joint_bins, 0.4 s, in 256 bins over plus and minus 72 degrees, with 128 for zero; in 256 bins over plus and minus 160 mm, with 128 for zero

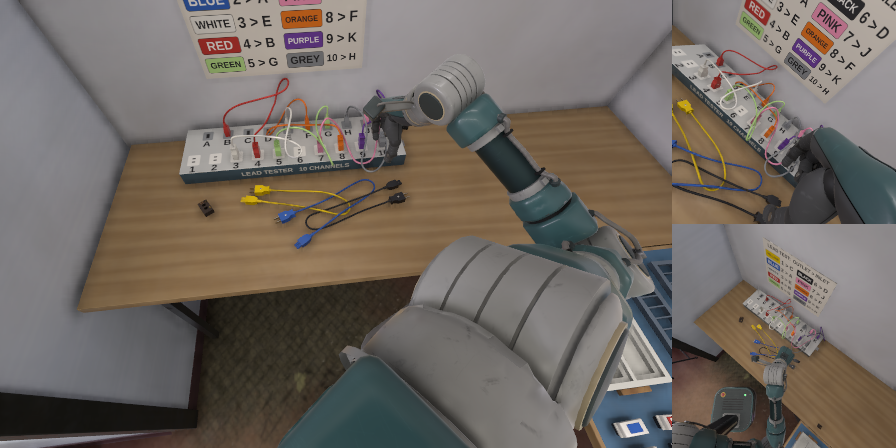R joints -28 49 45 125 49 -81 29, 376 -462 236, 6 5 -100, 89 -45 3, 32, tips 15 14 124, 15 79 125, 6 44 74, -10 41 66, -21 39 59. Torso joints 785. Base. Head -45 57. Camera 100 -55 692, 38 -38 -84, -71 -71 0

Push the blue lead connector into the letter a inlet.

133 115 111 111 153 154 105 84 128 128 128 128 128 128 128 128 128 128 128 128 128 128 128 128 128 128 128 128 128
